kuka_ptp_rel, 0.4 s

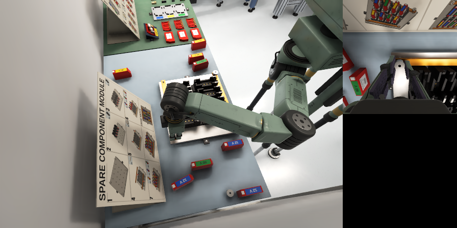R joints -62 103 78 85 77 103 155, 750 168 926, 0 -1 -100, -1 -100 1, 22. Torso joints 576. Base. Camera 805 451 1596, -8 -48 -87, -98 19 -2

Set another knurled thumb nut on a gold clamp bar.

PTP_REL {A1 0.24, A2 -0.34, A3 -0.35, A4 -0.19, A5 0.44, A6 0.53, A7 7.60}
GRIP(36.8)
